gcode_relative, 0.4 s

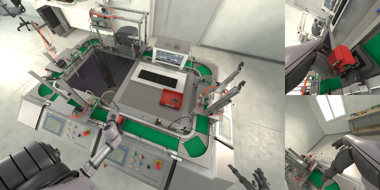R 442 -377 299, 77 37 -51, 45 -89 3, 96, tips 15 -12 123, 26 105 124, 5 106 125, -16 106 122, -40 102 103. L 295 378 78, -4 45 -89, -93 -35 -13, 34, tips 15 -13 124, 23 -79 125, 5 -45 63, -12 -43 56, -28 -40 51. Base. Head 36 60. Camera 214 39 885, 41 29 -87, 59 -81 0

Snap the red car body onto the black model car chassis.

T2 G91 G1 X-2.3 Y0.7 Z-30.9 A0.0 B0.0 C1.0 S18.1
